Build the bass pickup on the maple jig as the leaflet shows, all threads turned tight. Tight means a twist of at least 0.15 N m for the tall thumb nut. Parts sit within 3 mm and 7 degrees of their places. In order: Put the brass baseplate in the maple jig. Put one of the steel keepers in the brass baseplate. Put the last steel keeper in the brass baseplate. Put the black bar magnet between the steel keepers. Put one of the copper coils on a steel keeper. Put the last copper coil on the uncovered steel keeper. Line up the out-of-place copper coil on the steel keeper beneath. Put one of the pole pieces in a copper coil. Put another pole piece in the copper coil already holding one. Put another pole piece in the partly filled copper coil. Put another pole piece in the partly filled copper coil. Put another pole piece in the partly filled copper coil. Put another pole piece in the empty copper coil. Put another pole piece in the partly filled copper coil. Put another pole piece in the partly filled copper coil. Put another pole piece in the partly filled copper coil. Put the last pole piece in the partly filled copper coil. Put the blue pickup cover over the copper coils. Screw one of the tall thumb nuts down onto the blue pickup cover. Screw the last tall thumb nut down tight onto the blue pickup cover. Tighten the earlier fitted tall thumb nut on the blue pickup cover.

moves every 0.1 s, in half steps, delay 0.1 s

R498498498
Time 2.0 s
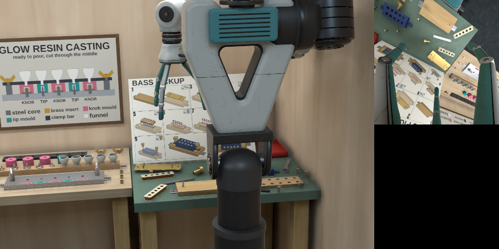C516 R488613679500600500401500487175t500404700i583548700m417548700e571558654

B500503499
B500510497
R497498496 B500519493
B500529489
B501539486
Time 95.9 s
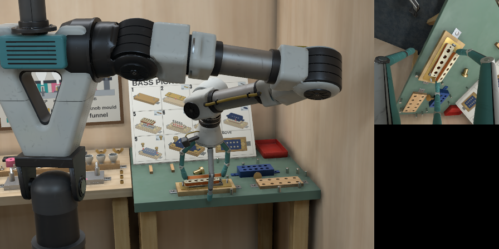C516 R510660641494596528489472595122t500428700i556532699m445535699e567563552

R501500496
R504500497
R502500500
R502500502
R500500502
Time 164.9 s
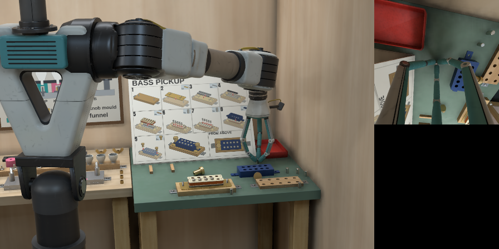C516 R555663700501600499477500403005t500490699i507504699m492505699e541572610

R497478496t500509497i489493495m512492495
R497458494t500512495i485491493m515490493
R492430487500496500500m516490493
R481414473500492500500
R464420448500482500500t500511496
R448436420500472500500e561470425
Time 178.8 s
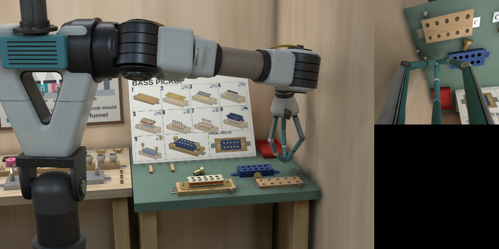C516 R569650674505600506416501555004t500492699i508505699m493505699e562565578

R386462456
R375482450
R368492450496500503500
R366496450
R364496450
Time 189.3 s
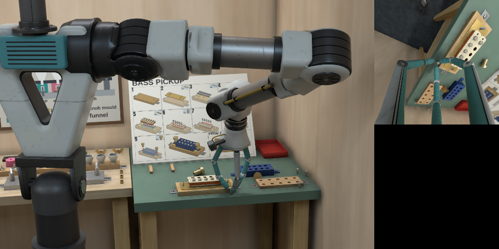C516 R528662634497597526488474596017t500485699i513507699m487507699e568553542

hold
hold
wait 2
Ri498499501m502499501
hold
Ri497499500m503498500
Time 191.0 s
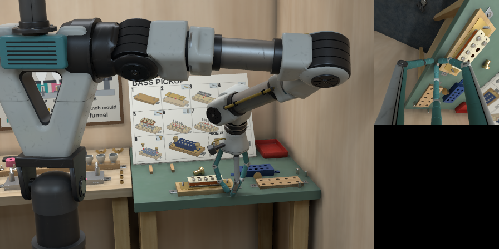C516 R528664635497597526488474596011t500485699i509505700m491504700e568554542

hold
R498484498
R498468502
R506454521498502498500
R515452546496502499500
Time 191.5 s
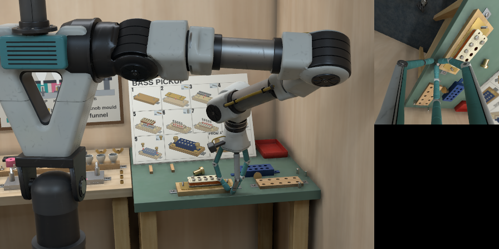C516 R529660635497597526489474596011t500485699i509505700m491505700e568553542

R525462579494500499500
R533478602494500499500
R535494611494500499500e494542587
R534508604493500497500
R522524575
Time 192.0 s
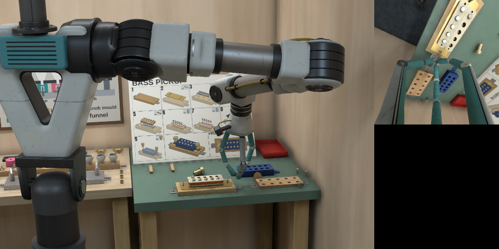C516 R536657656497598521489479597011t500485699i509505700m491505700e567560555

R512536544
R503536518
R499528504
R498516500
hold
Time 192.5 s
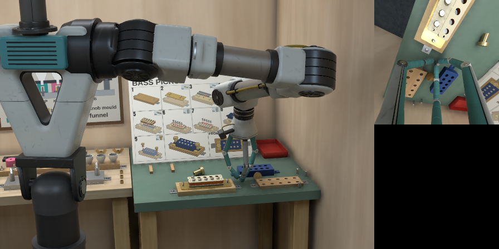C516 R537663659498598520488480597011t500485699i509505700m491505700e566564562

hold
hold
hold
Ri502501499m498501499
hold
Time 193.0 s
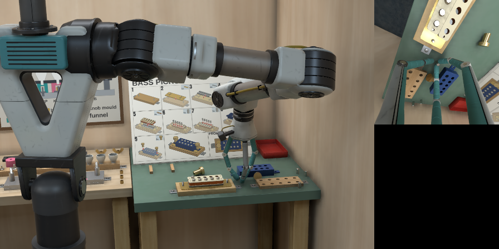C516 R537664660498598520488480597012t500485699i510505700m491505700e566565562

Ri503501499m498501499
Ri504502501m497502500
Ri503502501m496503501
Ri502502500
hold
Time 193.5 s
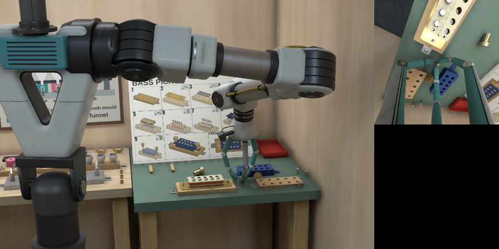C516 R537664659498598520489480597020t500485699i515508700m486508700e566565562

Rm499501500
hold
Ri501500500
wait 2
R498480500496500501500t500501500i496498499m504497499
R498466502492500500500t500506498i491495497m509494497
R498460509484500499500t500501500i498499499m502498499
R496466513475500499500t500498501i502501501m498501501
R496476513471500497500
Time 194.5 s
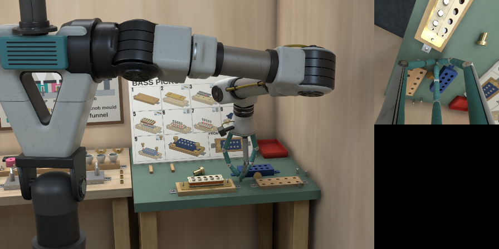C516 R537660660498599515489485598011t500488698i510506698m490505698e565565566

R496480513471500497500
R495486507m499501500
hold
R498494498496500499500
hold
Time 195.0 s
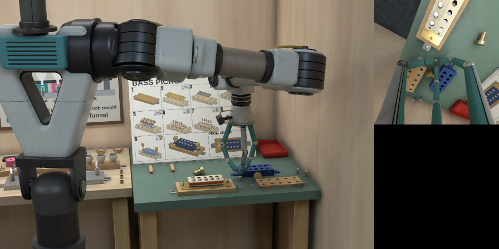C516 R537657661499600500488499599017t500485700i513507699m487508700e563566574

hold
hold
hold
R497512496
R495526497
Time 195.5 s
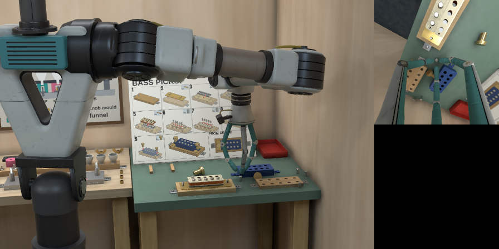C516 R537657661500600500488500599017t500485700i513507699m487508700e563567574

R495534497
R496530499
R498518498
hold
R500502498
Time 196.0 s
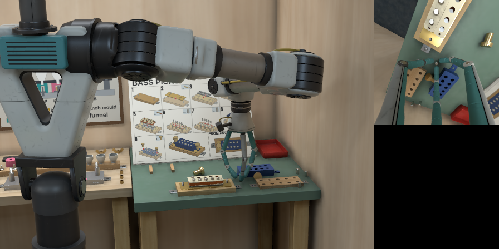C516 R537663661500600500488500599017t500485700i513507699m487508700e562569575

hold
hold
hold
R498496498t500505500i496498500m504497500
hold
Rt500505500i496498500m504498500
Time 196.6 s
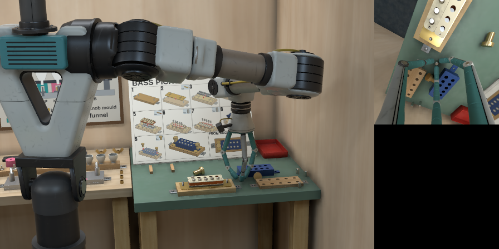C516 R537663661500600500488500599010t500489700i510506699m490506700e562569575

Rt500503499i496498499m504498499
Rt500507497i491495496m509495496
hold
Rt500506498i492495497
hold
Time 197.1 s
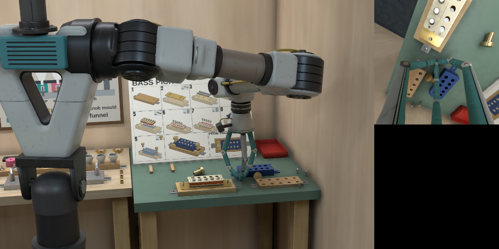C516 R537663661500600500488500599005t500492699i508505699m492504699e562569575

hold
hold
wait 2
R498480498t500509497i487493495m512493495
R495460497t500512495i484491493m516491493
R484434493500506498500i484491493
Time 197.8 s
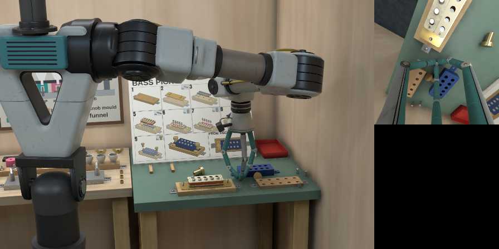C516 R537661661499600500489500599004t500492698i508505699m492504699e562568574

R467420486500514498500t500512496
R436428475500528500500i484490493
R408444466500540500500m516490493
R388468458498550500500e499500504
R382486455498554500500e496506511
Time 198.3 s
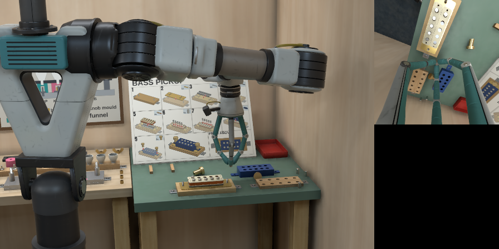C516 R525649656500600500508500600004t500492698i508505699m492504699e563565573

R386498456498552500500e493512516
R399506460500546500500e491518516
R421512470500536500500e492518514
R447518477500526500500
R469516487
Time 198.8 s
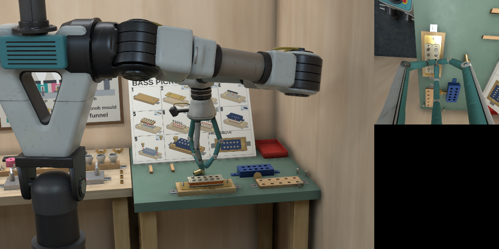C516 R506650649501600500537500593004t500492698i508504699m492504699e561569577

hold
hold
hold
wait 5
R500504500
R500510500500500502500
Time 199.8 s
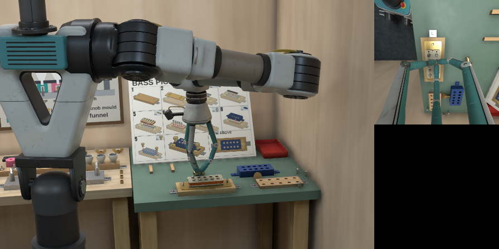C516 R505652649500600500540500592004t500492698i508504699m492504699e561569578

R500514500
R500514498
R498512498
R498510498
hold
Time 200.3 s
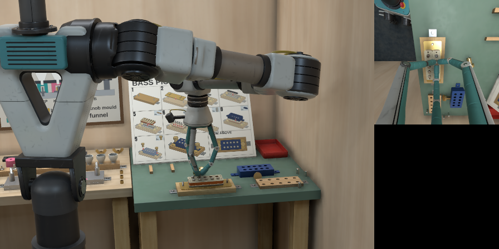C516 R505655649499600500540500592004t500492698i508504699m492504699e561570577

R498502498
hold
hold
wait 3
Rt500506498i491495497m508495497
Rt500499500i500500501m500500501
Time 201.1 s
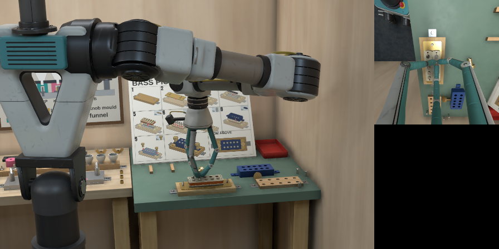C516 R505656649499600500540500592004t500492699i508505699m492504699e561571577

Ri501500500m499500500
Rt500498500i501501500m499501500
Rt500498500i501501499m499501499
Rt500498500i502501500m498501500
Rt500498500m498501500
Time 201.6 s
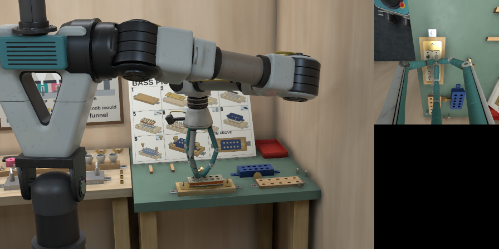C516 R505656649499600500540500592010t500489699i510506699m490506699e561571577

Rt500497500i502501500m498501500
Ri502501500m498501500
Rt500498500
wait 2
R498478498
R502458500500502500500
R526442507502510498500
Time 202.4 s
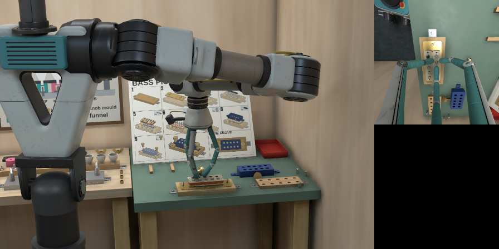C516 R505653649499600500540500592016t500485699i513507699m487507699e561570577

R554440516503520493500
R586456526504532491500
R611472536504540489500
R626486541506544487500
R632494542508546486500
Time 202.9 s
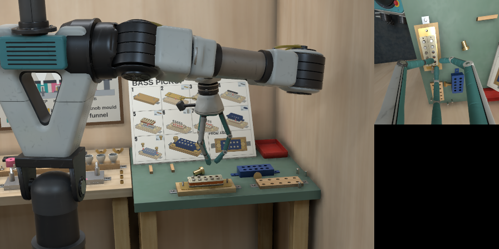C516 R520646654504600502555496583016t500485699i513507699m487507699e563566573

R634496542510548486500e506486487
R634496542510548486500
R632496542510546486500
R632498542512546486500
R630498543512546488500
